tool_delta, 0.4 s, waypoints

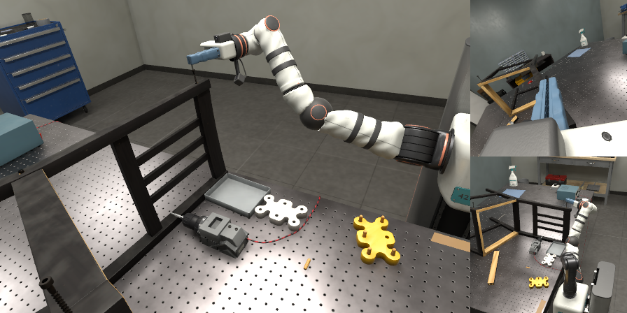R -131 237 806, -83 0 -56, -55 15 82, 3. Camera 627, -5 56 82, 100 10 0

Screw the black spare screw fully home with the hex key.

R498500502496491500497
